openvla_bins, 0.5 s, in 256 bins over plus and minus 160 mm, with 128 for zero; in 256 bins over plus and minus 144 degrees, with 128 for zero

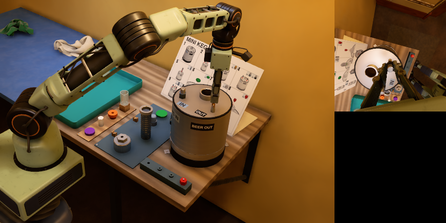R 161 -57 1305, -5 80 60, -13 59 -80, 22. Base. Camera 1813, 5 -80 -60

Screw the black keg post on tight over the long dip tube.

127 135 133 128 128 128 16 128 128 128
